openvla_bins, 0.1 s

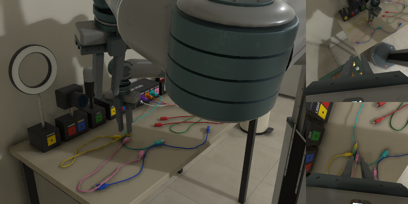R -110 108 1240, 3 88 48, 91 17 -37, 27. L -105 -28 705, -15 73 66, 89 -19 41, 28. Base. Camera 1425, 0 -91 -41

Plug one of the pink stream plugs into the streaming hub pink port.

126 132 124 128 129 128 47 128 128 128 128 128 128 57 128 128 128
